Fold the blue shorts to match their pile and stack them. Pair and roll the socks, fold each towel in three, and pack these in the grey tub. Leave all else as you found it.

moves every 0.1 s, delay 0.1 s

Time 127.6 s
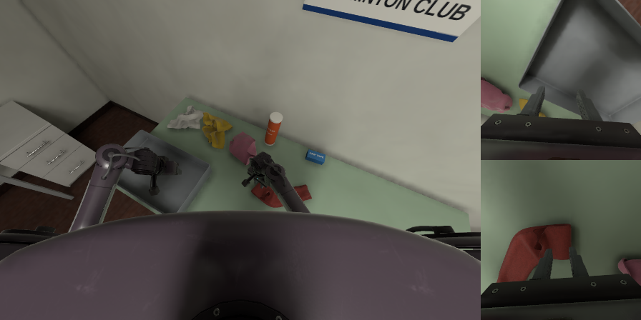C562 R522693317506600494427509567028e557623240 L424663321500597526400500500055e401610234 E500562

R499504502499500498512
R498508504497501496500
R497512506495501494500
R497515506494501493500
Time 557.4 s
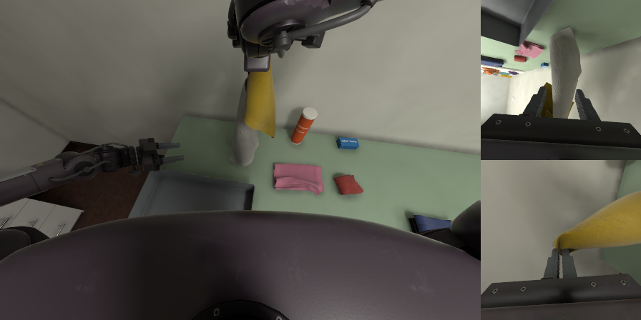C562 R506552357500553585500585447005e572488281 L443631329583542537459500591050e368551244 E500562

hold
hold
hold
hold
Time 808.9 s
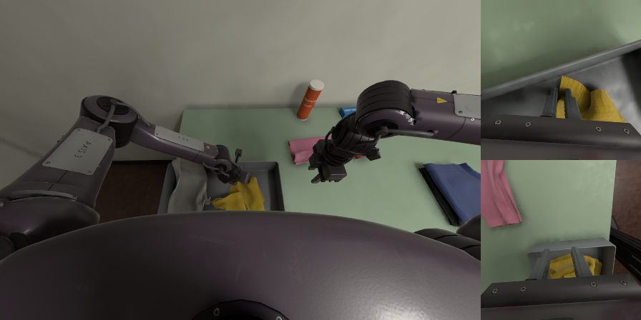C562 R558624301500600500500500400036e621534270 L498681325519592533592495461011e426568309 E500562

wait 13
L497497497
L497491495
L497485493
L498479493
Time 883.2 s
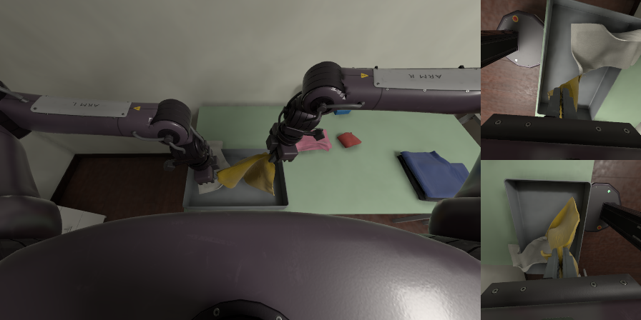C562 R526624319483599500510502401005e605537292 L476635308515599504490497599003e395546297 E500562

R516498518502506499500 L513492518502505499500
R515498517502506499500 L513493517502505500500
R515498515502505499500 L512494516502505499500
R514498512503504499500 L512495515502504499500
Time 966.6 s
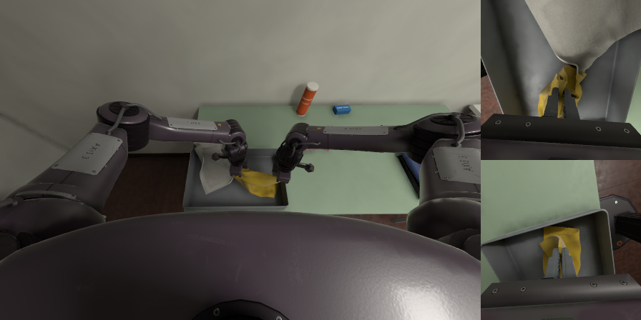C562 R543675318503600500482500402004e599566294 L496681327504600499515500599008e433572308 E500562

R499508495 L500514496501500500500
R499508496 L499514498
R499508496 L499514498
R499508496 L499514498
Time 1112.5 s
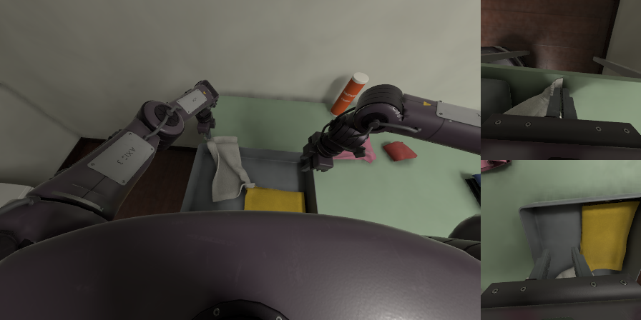C562 R555630315487599510488509401036e623544268 L457672374499600493512507599003e450571309 E500562

hold
hold
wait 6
L499499496
L499496495501500500500
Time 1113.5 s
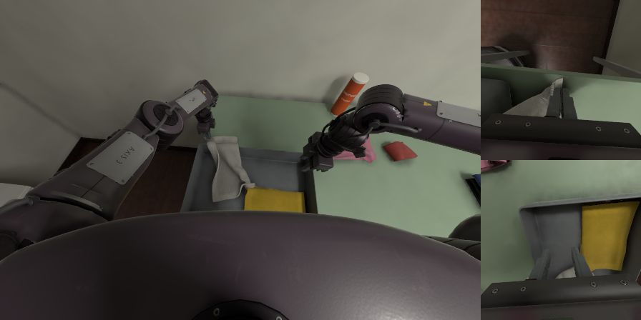C562 R555630315487599510488509401036e623544268 L457672374499600493512507599003e450571309 E500562

L499493494
L499487494502500499500
L500485494
L500484495501501500500
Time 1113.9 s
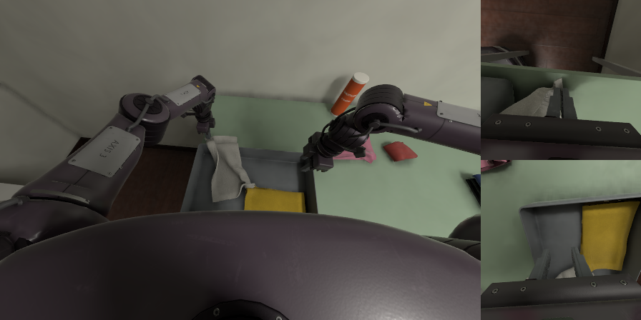C562 R555630315487599510488509401036e623544267 L457668373500600495512505599002e438565311 E500562

L500486495501501500500
L500486496
L500490496
L499493497501500500500
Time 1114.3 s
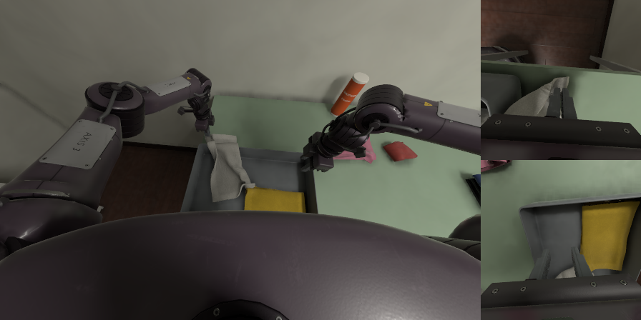C562 R555630315487599510488509401036e623544267 L458662372500600497513503599002e433561311 E500562

L499496497
hold
hold
hold
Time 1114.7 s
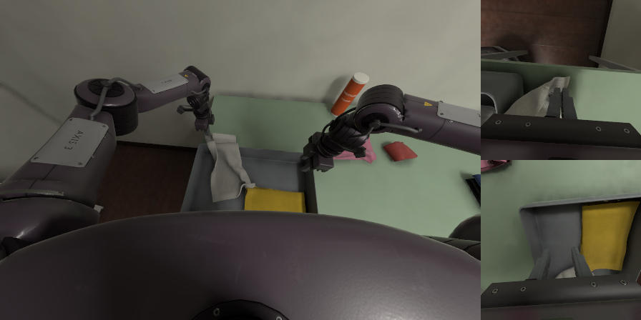C562 R555630315487599510488509401036e623544267 L458661372499600497512503599002e431560311 E500562

hold
R499498499 L499498498
R499493499e499494503 L499493498e504498500
R499487499e499487503 L499486498e504491500
R499481498e499481503 L498481498e505484500
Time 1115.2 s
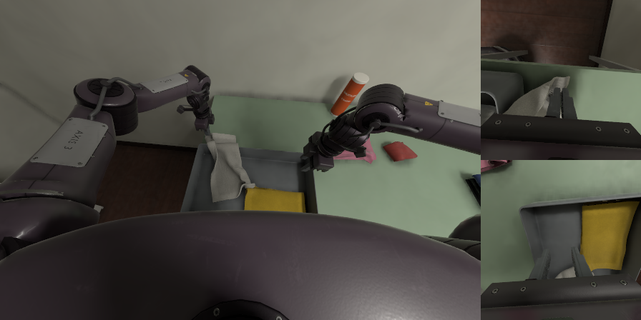C562 R555630315487599510488509401036e623543267 L458660372499600497513503599002e431559311 E500562

R499476498e499478502 L499477498e504480500
R499473499e499478502 L499473498e502478501
R500478499e499481503 L499477498e503482501
R500482499e499483503 L499482498e505485500
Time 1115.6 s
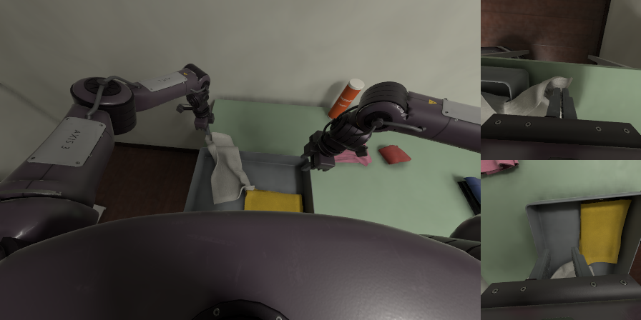C562 R555628315487599511488509401036e623542267 L458658372499600498512502599002e430558311 E500562

R499482499e499482503 L500483497e506484500
R499480499e499480503 L499479498e506481500
R499477499e499478503 L499477498e505480500
R499477499e499478503 L499478498e505480501
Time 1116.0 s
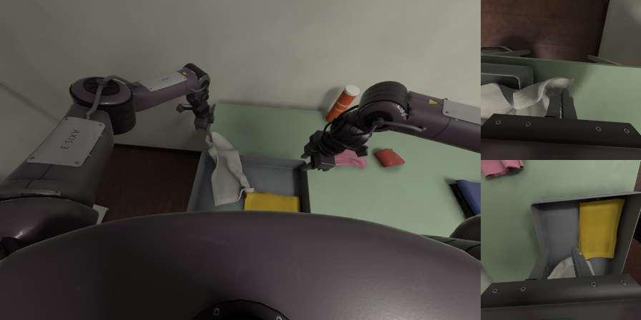C562 R555629314487599510488509401036e623542267 L458659372499600497513503599002e430558311 E500562

R499481499e499481503 L499481498e506483501
R499482499e499482503 L499481498e506485500
R499479499e499479503 L499479498e505482500
R499478499e499479503 L499478498e505481501
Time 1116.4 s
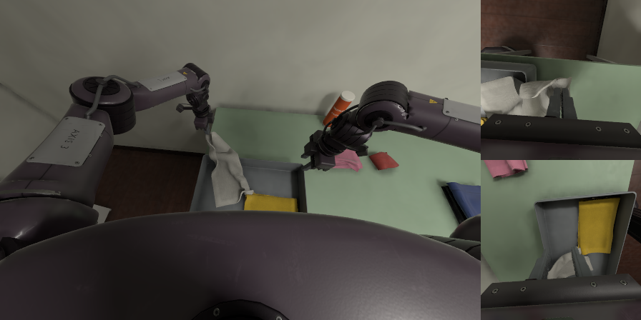C562 R555628315487599510488509401036e623542267 L458659372500600497513503599002e430558311 E500562

R499479498e499480503 L499479498e505482501
R499482498e499482503 L499482498e506484500
R499486499e498483504 L499486498e508487500
R499492499e498488504 L499492497e508492500
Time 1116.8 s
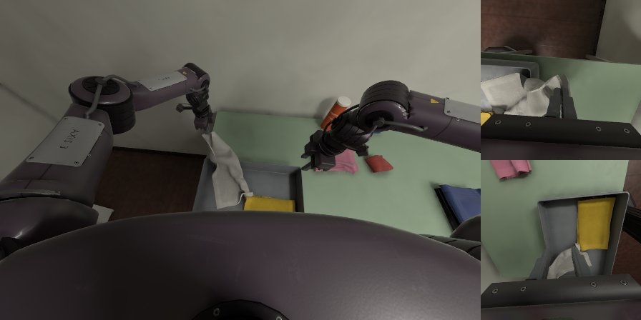C562 R555628315487599510488509401036e623542267 L458659372499600497513503599002e431558311 E500562

hold
hold
hold
hold
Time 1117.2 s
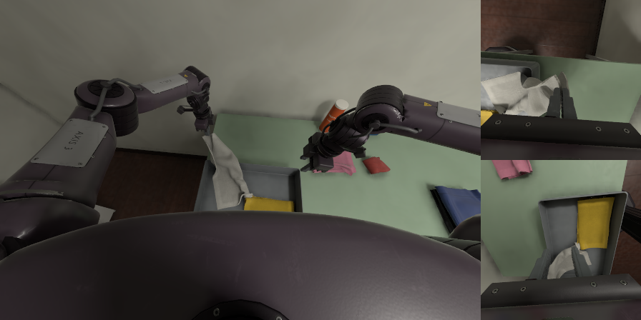C562 R555630314487599510488509401036e623544267 L458661372499600497513503599002e431560311 E500562

hold
hold
hold
hold
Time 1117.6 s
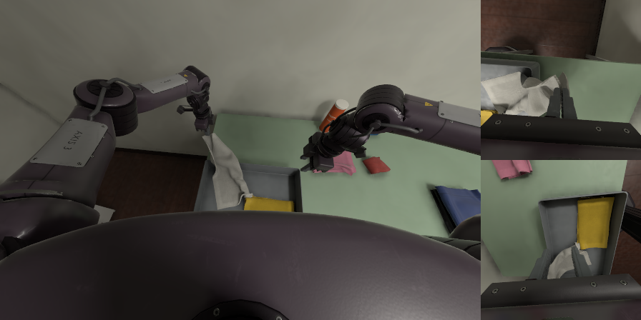C562 R555630314487599510488509401036e623544267 L458661372499600497513503599002e431560311 E500562

hold
R498500499500500502500 L501494495500500499500
R497500498500500504500 L503487490
R497500497500499506500 L505481486500500498500
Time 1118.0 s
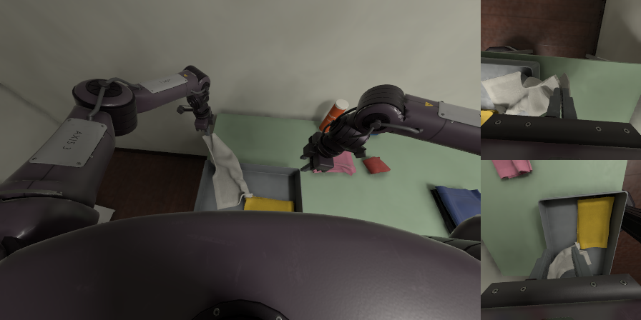C562 R554630314485598510488508401036e624545265 L459659371500600497512503599002e428558311 E500562

R496501497500499507500 L506478483500500498500
R495501497500500508500 L507477481500500498500
R495501498500500509500 L508477482501500498500
R496502498500499509500 L508478482500500498500
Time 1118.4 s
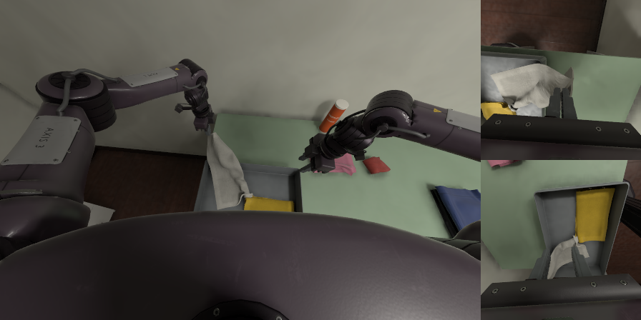C562 R553631314474596510488507401036e626547259 L462650364503600498513501599002e418553309 E500562

R496502498500499508500 L509478483500499498500e490487497
R495502497500500509500 L509479482500499498500e492482497
R495502497500500509500 L509479481500500498500e492484497
R496502497501500509500 L510480481500500497500e492484497
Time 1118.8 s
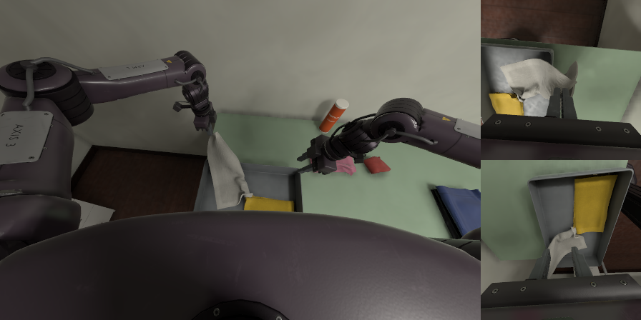C562 R551632313461592509488505401036e627548253 L466641357505600499512500599002e412547307 E500562

R496502497501499509500 L509481480e495485497
R495502498501499509500 L509481481500500498500e496487497
R495502498500500509500 L509483480
R495502498500500509500 L511481481500500498500e496489497
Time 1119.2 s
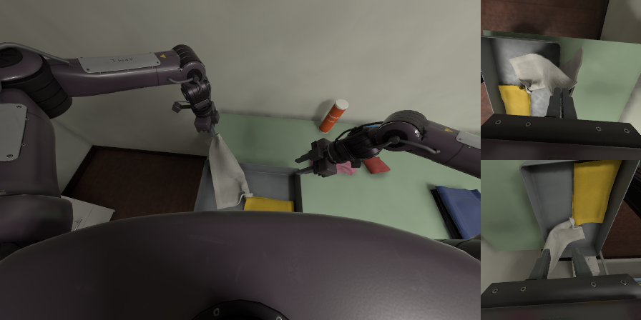C562 R550633313449585510488504401036e628549249 L471632349508600499512500599002e409540305 E500562

R495503497500499509500 L510482480e500486498
R495503497500500510500 L510483479499500498500e500488498
R495503497501500510500 L511484479e498493498
R495503497501500510500 L512484479e500493499
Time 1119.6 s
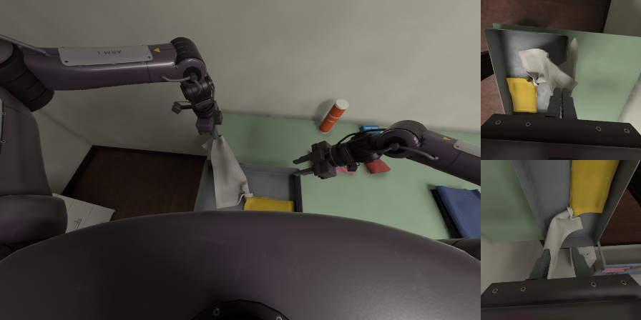C562 R548635312437577510488502401036e628550246 L476625340511599499512500599002e407536304 E500562

R494503497500500510500 L512484479500500499500e503488499
R495503498501500510500 L513484479500500498500e503484498
R495504497501500511500 L513486478e501488498
R495504497501500511500 L513486477499500498500e503493499
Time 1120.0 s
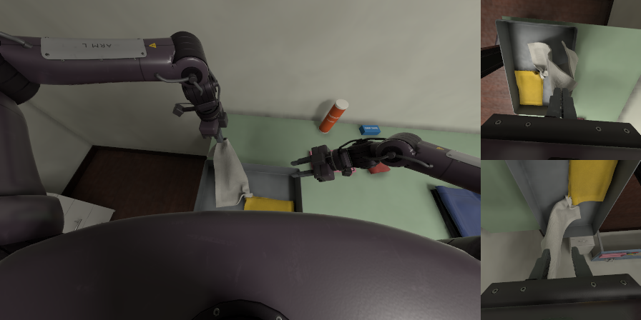C562 R546637312425566510488502401036e628551246 L481619332512599499512500599002e407530303 E500562

R494503497500500510500 L513486478
R495502497500500508500 L510489483
R497502498501500506500 L506493488
L502496493
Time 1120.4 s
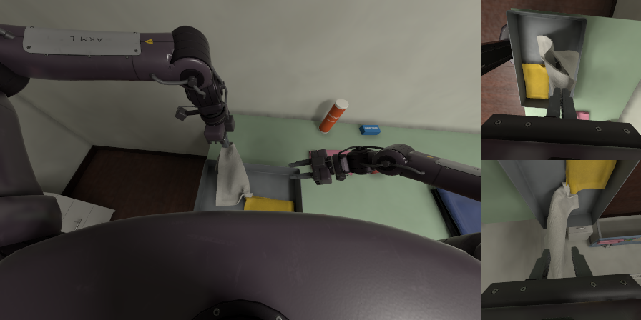C562 R544638311417555510488500401036e628552248 L487613324514599498512500599002e408528303 E500562

R498499499500500501500
hold
hold
hold
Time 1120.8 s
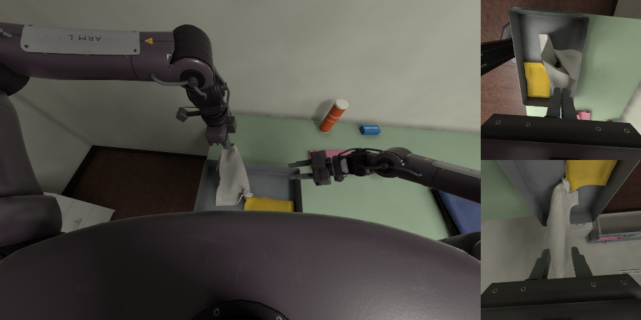C562 R544638311416553510488500401036e628552248 L487613323514599498512500599002e409528303 E500562

hold
hold
hold
hold
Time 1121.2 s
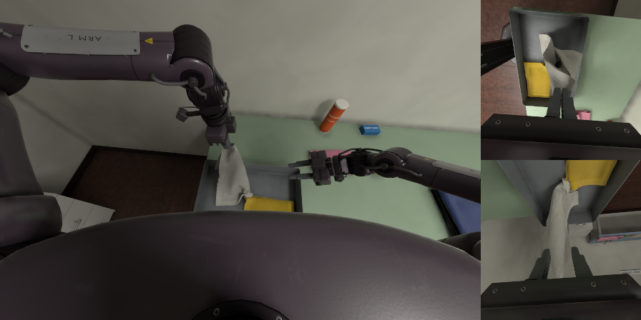C562 R544638311416553510488500401036e628552248 L487613323514599498512500599002e409528303 E500562

hold
hold
hold
hold
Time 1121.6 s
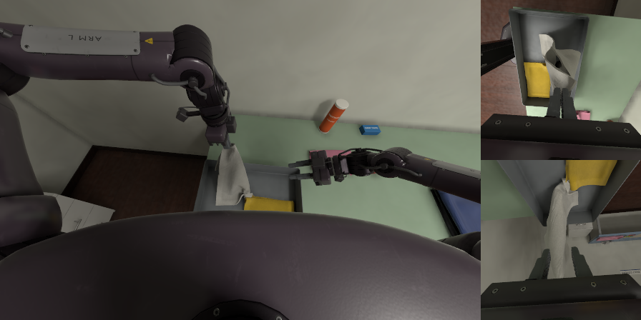C562 R544638311416553510488500401036e628552248 L487613323514599498512500599002e409528303 E500562

hold
hold
hold
hold
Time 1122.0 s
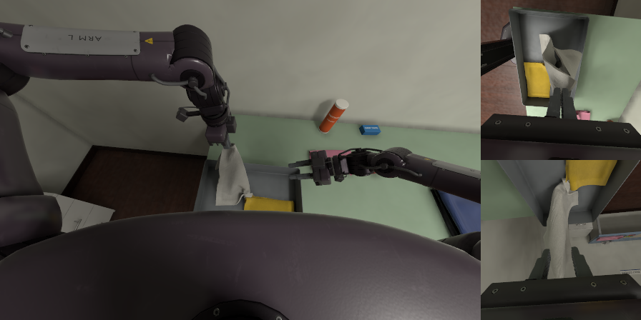C562 R544638311416553510488500401036e628552248 L487613323514599498512500599002e409528303 E500562

hold
R499500499 L499499499501504499500
R498501499 L499499499502509499500
R497502499500500501500 L499500498502513500500
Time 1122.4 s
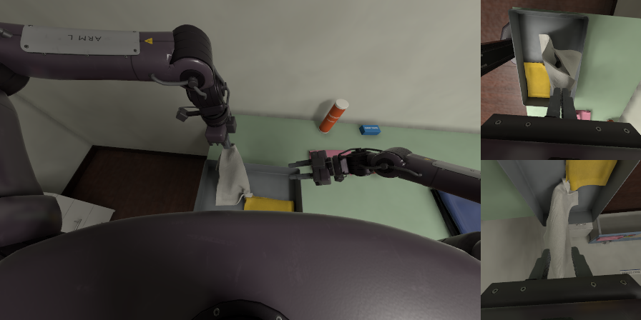C562 R544639311416553510488500401036e628552248 L487613323514599498516499599002e408528303 E500562

R497502499 L500500498502516500500
R497502499500500501500 L500499499503517499500
R497502499 L499499498503517499500
R497502499500500501500 L499499498503517500500
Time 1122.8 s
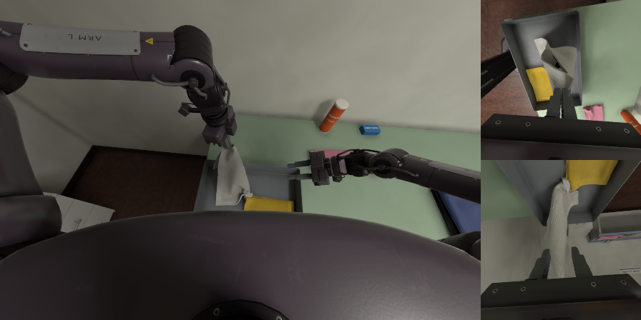C562 R543640311415552510488500401036e628552249 L488613323514599499539496592002e408527302 E500562

R497501499 L499499498502517500500
R497501498500500501500 L500499499502517499500
R497502499501500501500 L500499499503517499500e503493499
R497502499501500501500 L499499498503516500500
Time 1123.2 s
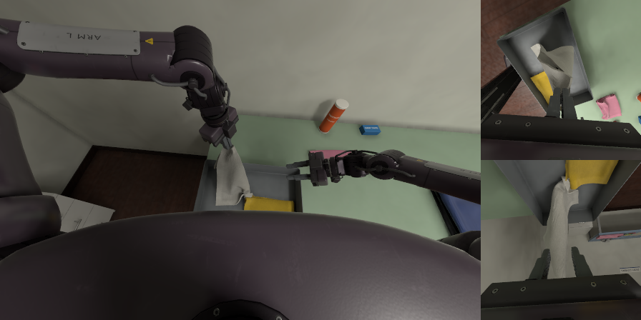C562 R542641311414550510488500401036e628553251 L488613323514599498561493579002e409525302 E500562

R497502499500500501500 L500499498502515500500
R497502499500500501500 L500499498502515499500
R497502500500500501500 L499499499503515499500
R497502499500500501500 L499499499503515500500
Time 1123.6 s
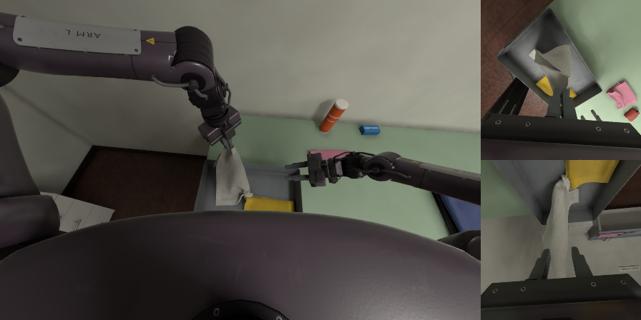C562 R541642311413549510488500401036e627554252 L488613322514599498578490562002e409524302 E500562

R497502499500500501500 L499499499502515500500
R497502499 L500499498502514500500
R497502499501500501500 L500499498502514499500
R498502499 L500499498502515499500
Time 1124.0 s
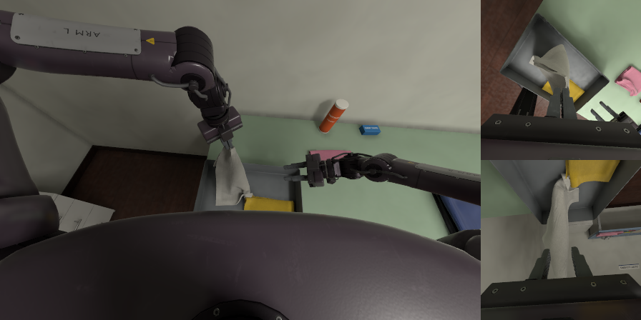C562 R540644311413548510488500401036e627555254 L489613322514599499590488543002e410523302 E500562

R497502499500500501500 L499499499502515500500
R497502499 L499499499502514500500
R497502499500500501500 L499499499502514500500
R497502499 L500499498503515500500
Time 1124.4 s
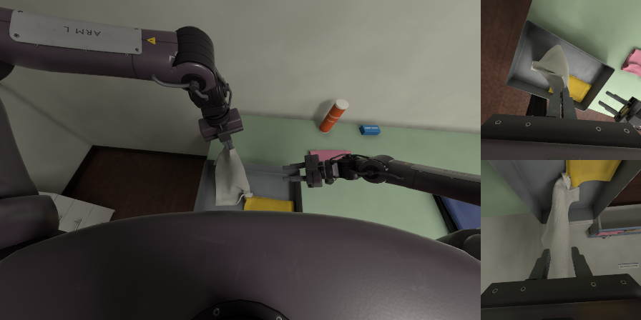C562 R540645312412546510488500401036e627555255 L489613322514599498597486522002e411522302 E500562

R497502499500500501500 L500499498503516499500
R497502499500500501500 L500499498502516499500e503494499
R497502499501500501500 L499499499502516500500
R497501499501500501500 L499498499503516500500
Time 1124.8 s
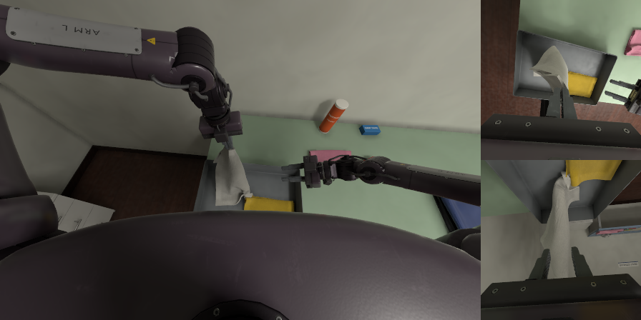C562 R539646312411545510488500401036e626556256 L489612322514599498599486498002e412519301 E500562

R497502499500500501500 L500499499503517499500
R497502499500500501500 L500499499502517499500
R497502499 L499499499502516500500
R497502499500501501500 L499498498503516500500
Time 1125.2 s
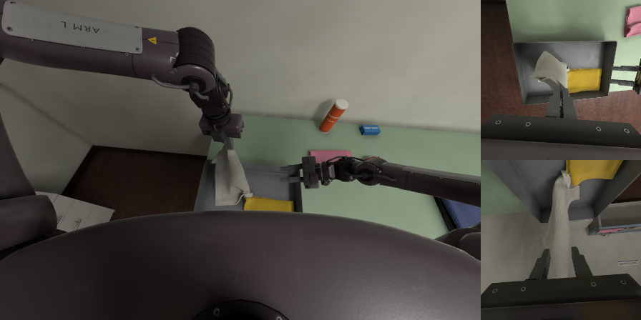C562 R538647312410543511488500401036e626557258 L490612322515599498595486472002e412518301 E500562

R497502499 L500498498503517500500
R497501499500500501500 L500499498502517500500
R497501499 L500499499502516500500
R497501499501500501500 L499499499502512499500
